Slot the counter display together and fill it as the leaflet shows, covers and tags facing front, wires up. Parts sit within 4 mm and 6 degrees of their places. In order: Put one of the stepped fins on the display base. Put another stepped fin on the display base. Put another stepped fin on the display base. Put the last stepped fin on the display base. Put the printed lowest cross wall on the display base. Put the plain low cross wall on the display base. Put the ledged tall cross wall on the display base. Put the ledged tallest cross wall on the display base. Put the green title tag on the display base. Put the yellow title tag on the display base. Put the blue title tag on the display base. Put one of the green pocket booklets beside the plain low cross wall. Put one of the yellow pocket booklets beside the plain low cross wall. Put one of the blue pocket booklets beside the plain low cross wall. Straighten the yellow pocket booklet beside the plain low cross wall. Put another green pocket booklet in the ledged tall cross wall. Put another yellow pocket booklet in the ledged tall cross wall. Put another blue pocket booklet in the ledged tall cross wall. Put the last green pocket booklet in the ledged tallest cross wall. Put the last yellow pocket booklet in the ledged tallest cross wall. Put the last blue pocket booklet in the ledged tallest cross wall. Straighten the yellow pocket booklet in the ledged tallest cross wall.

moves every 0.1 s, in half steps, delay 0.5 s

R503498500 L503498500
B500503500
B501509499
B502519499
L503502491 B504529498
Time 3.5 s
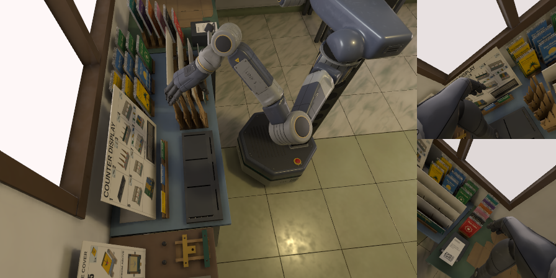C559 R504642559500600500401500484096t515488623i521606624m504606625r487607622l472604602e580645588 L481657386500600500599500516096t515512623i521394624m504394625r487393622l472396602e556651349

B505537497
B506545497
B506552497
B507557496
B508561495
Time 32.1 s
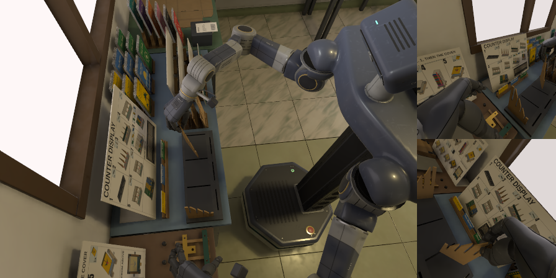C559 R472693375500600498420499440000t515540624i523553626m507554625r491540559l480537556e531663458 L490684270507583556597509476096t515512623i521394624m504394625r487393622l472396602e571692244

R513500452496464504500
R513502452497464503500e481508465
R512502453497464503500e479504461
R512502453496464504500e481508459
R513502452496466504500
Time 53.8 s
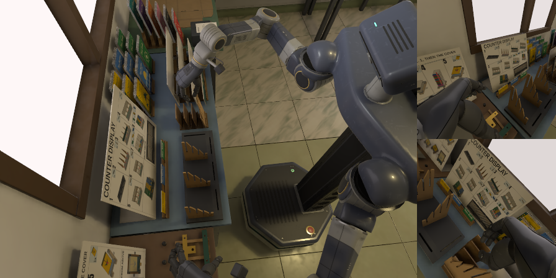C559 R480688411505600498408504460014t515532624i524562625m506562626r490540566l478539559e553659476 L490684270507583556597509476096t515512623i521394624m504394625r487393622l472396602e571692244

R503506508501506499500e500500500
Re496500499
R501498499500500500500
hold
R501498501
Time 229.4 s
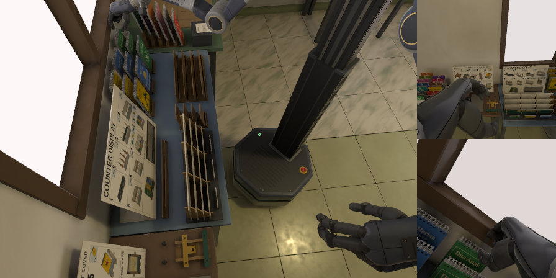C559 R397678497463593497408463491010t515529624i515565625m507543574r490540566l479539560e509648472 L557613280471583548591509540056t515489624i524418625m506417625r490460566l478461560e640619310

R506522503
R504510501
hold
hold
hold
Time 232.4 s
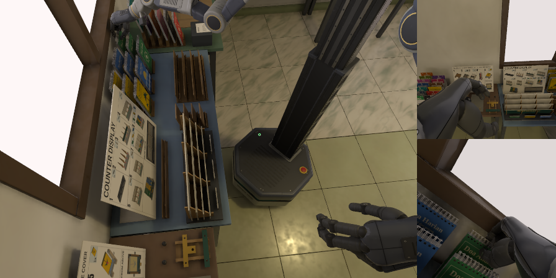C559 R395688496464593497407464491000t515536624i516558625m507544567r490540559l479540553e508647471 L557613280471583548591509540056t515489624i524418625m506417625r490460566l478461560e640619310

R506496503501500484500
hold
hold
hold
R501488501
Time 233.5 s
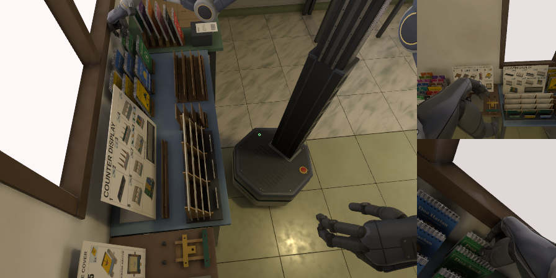C559 R398686497495600499401494490000t515537624i516556624m507545563r490543556l478541551e499638475 L557613280471583548591509540056t515489624i524418625m506417625r490460566l478461560e640619310

hold
R503470500500500503500e504500507
R504440501500500506500
R507414501499500507500
R507398501499500507500t504520492i503485494
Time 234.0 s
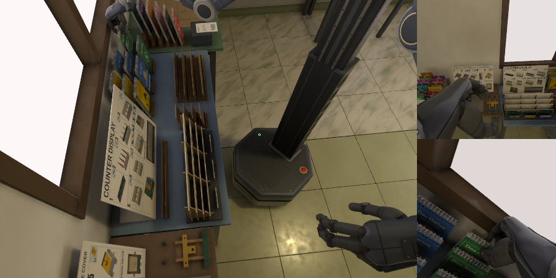C559 R398682497495600500401495490000t515537624i516556624m507545563r490543556l478541551e498638476 L557613280471583548591509540056t515489624i524418625m506417625r490460566l478461560e640619310

R506390500497500509500
R508394494497498509500
R521408473499498507500
R534430450500500506500
R546466425
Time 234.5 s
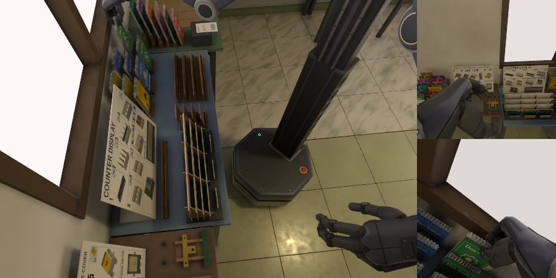C559 R398669497491600499401491490000t515537624i516556624m507545563r490543556l478541551e499638477 L557613280471583548591509540056t515489624i524418625m506417625r490460566l478461560e640619310

R553490410
R554502403
R554504403
R555506405e535534470
R555506405e535530472
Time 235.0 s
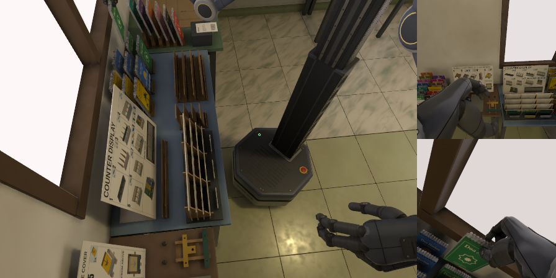C559 R403645489484599499402484490000t516538624i517556624m507545563r490543556l478541551e499638477 L557613280471583548591509540056t515489624i524418625m506417625r490460566l478461560e640619310

R556506407
R555504405
R555504405
R555504405
R553504407
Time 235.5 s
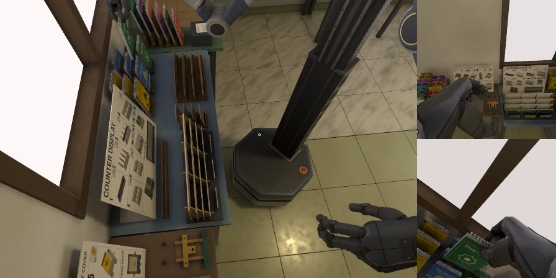C559 R418645463484599499402484490000t516538624i517556624m507545563r490543556l478541551e508649467 L557613280471583548591509540056t515489624i524418625m506417625r490460566l478461560e640619310

R553502407
R555504408
R555504408
R552502408e501502482
R552502408e494498480
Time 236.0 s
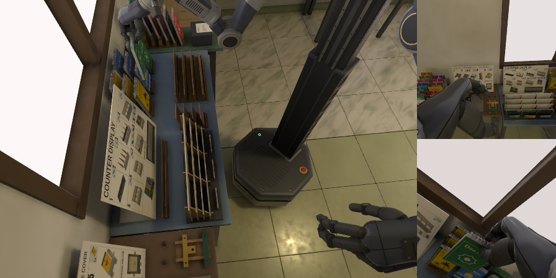C559 R432647436484599499402484490000t516538624i517556624m507545563r490543556l478541551e517655458 L557613280471583548591509540056t515489624i524418625m506417625r490460566l478461560e640619310

R552502408e491496475
R555504408e488494469
R555504408e485492466
R553502407e482488461
R552502408e479484455
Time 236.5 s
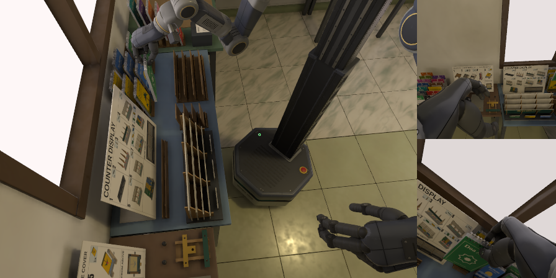C559 R447648410484599499402484490000t516538624i517556624m507545563r490543556l478541551e521657452 L557614280471583548591509540056t515489624i524418625m506417625r490460566l478461560e640619310

R553502410e479482452
R553504410
R555504408
R555502408t504520492
R552502408
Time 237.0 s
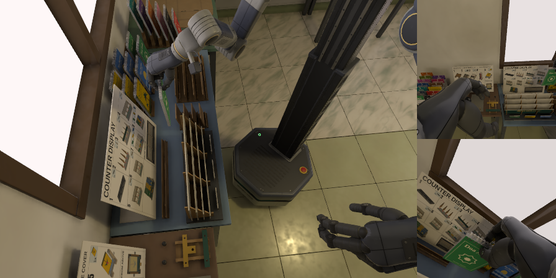C559 R460649387484599499402484490000t516538624i517556624m507545563r490543556l478541551e518656443 L557613280471583548591509540056t515489624i524418625m506417625r490460566l478461560e640619310

R552502408
R553502410
R553502410
R552504411e513460432
R551510415
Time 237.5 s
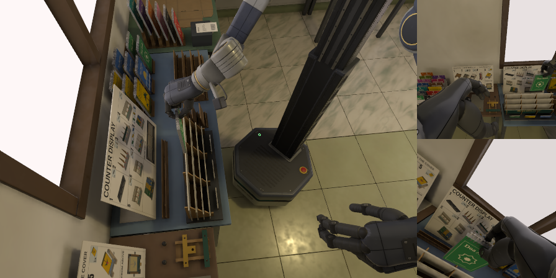C559 R475650361484599499402484490000t516538624i517556624m507545563r490543556l478541551e514650428 L557614280471583548591509540056t515489624i524418625m506417625r490460566l478461560e640619310

R544520423
R529538447499498501500
R512556473497498503500
R500564492497500506500
R496564502
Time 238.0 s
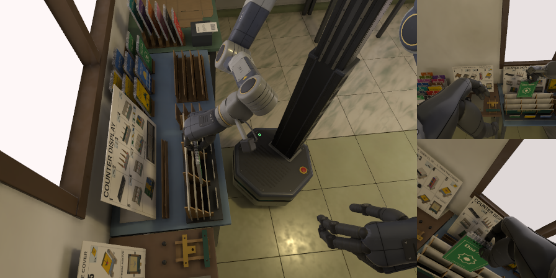C559 R490652332484599499402484490000t516538624i517556624m507545563r490543556l478541551e517640409 L557614280471583548591509540056t515489624i524418625m506417625r490460566l478461560e640619310

R497556503499500504500
R497546500
R499526501
hold
hold
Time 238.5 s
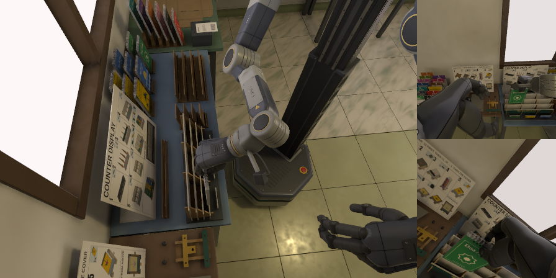C559 R495666321481598499402481490000t517538624i517556624m507545563r490543556l478541551e523638402 L557613280471583548591509540056t515489624i524418625m506417625r490460566l478461560e640619310

hold
hold
hold
R499498504
R497498506
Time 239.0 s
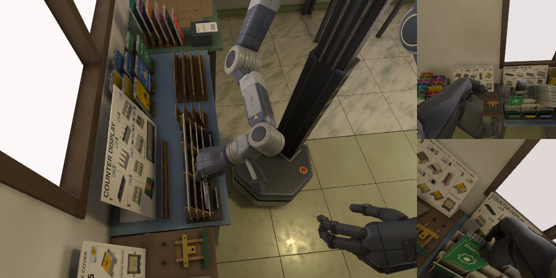C559 R495674321480598498403480490000t517538624i517557624m507545563r490543556l478541551e524640403 L557614280471583548591509540056t515489624i524418625m506417625r490460566l478461560e640619310

hold
hold
hold
R503506503500504500500
R501514501501506499500
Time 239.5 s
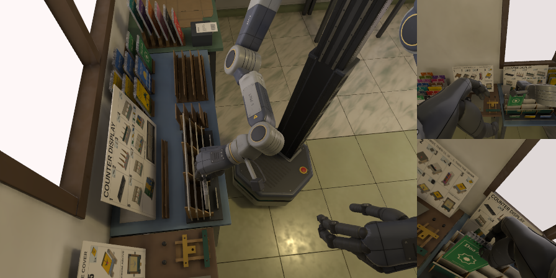C559 R495674321480598498403480490000t517538624i517557624m507545563r490543556l478541551e524640403 L557614280471583548591509540056t515489624i524418625m506417625r490460566l478461560e640619310

R499516501501504499500
R499520501501502499500
R496530502
R492538503
R496550504
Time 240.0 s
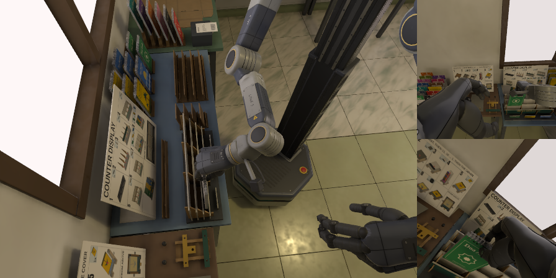C559 R495676321480598499402480492000t517538624i517557624m507545563r490543556l478541551e525640403 L557613280471583548591509540056t515489624i524418625m506417625r490460566l478461560e640619310

R502558504
R504558504
R504550504
R502534504
R500518503
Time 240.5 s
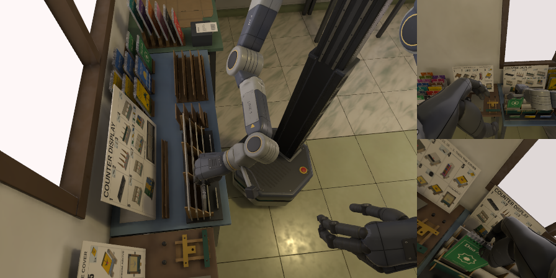C559 R493684321481598500402481493000t517538624i517557624m507545563r490543556l478541551e526640402 L557614280471583548591509540056t515489624i524418625m506417625r490460566l478461560e640619310

R500506503
hold
hold
R502494504
R502488504t504520492
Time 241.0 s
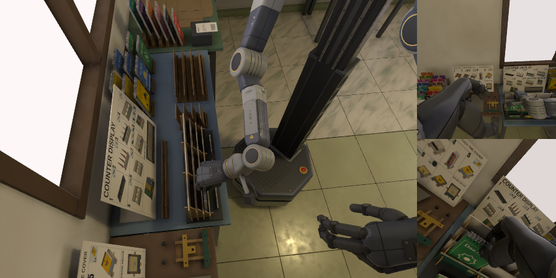C559 R494698321481598500402481493000t517538624i517557624m507545563r490543556l478541551e529641402 L557614280471583548591509540056t515489624i524418625m506417625r490460566l478461560e640619310

R503490506
R506496506
R504502504
R503506503
R500504503
R500500503
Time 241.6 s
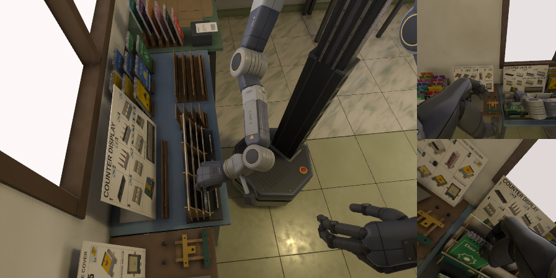C559 R494697321481598500402481493000t517538624i517557624m507545563r490543556l478541551e529641402 L557614280471583548591509540056t515489624i524418625m506417625r490460566l478461560e640619310

hold
hold
R500494506
R500488506500498500500
R497490506500496500500
